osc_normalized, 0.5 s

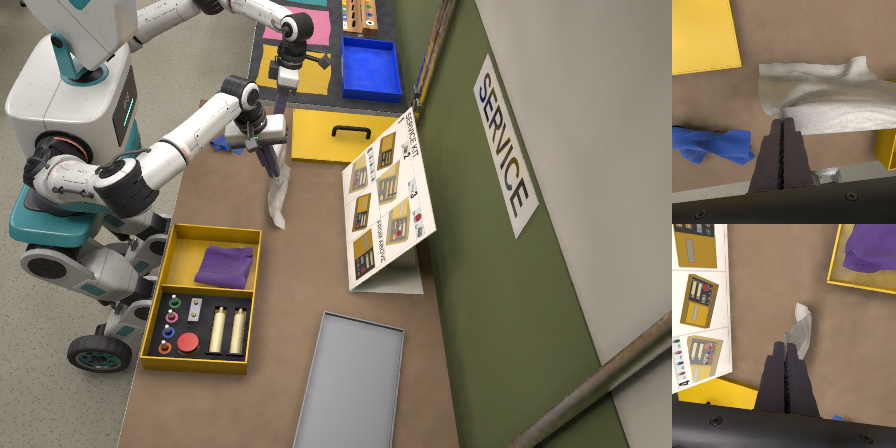R 505 -131 210, 29 13 -95, -96 6 -29, 2. L 507 65 203, -13 -11 -99, 4 -99 10, 2. Base. Camera 505 -1041 1131, 12 63 -77, 99 -3 13

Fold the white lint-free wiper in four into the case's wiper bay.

[-0.239, 0.002, -0.192, -0.002, 0.050, 0.012, 1.00, -0.242, 0.001, -0.191, 0.000, 0.000, 0.000, 1.00, 0.000, 0.000, 0.000]
